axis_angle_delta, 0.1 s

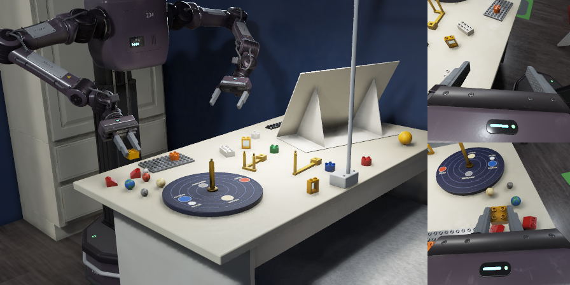R 546 -360 88, 82 -10 -56, -12 -99 0, 30. L 407 166 112, 21 -79 -57, -97 -26 0, 110. Base. Camera 1842 -1195 604, -71 64 -31, 68 74 -3

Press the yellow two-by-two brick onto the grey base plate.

right position: -2.4 4.7 -1.1; rotation: 0.03 -0.07 1.00 0.3; gripper: 0.0
left position: 0.0 0.0 0.0; rotation: -0.10 0.99 0.04 0.1
base: 0.0 0.0 0.0
